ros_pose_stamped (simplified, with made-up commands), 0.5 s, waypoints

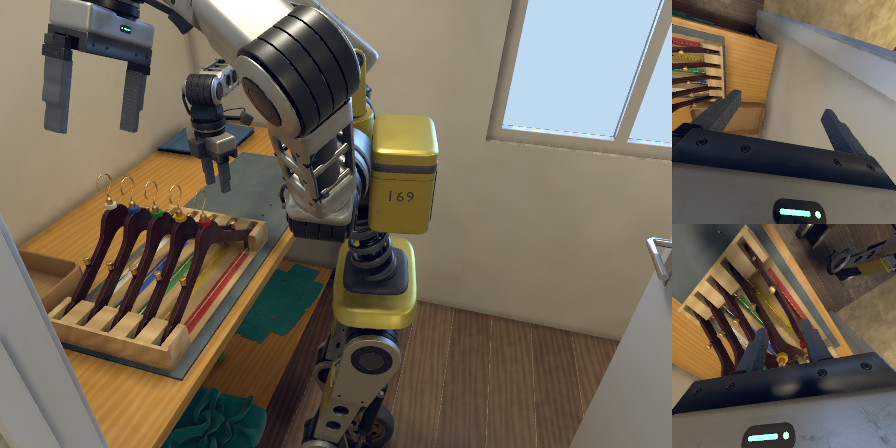R 328 -99 652, 0 0 -100, -80 59 0, 46. L 302 305 957, 19 35 -92, 12 92 37, 110. Base. Camera -26 798 1166, 8 -83 -56, -99 -10 0
right_pose: {position: {x: 0.3280, y: -0.0991, z: 0.6519}, orientation: {x: -0.451, y: 0.893, z: 0.000, w: 0.001}}
right_gripper: {position: 0.0457}
left_pose: {position: {x: 0.3018, y: 0.3054, z: 0.9571}, orientation: {x: 0.078, y: 0.976, z: 0.185, w: 0.081}}
left_gripper: {position: 0.1100}
base: {forward: 0.0000, left: 0.0000, turn_left: 0.000}

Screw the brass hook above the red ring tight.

right_pose: {position: {x: 0.2977, y: -0.1911, z: 0.6817}, orientation: {x: -0.451, y: 0.892, z: 0.000, w: -0.001}}
left_pose: {position: {x: 0.3016, y: 0.3052, z: 0.9574}, orientation: {x: 0.078, y: 0.976, z: 0.185, w: 0.080}}
base: {forward: -0.0001, left: 0.0001, turn_left: 0.000}
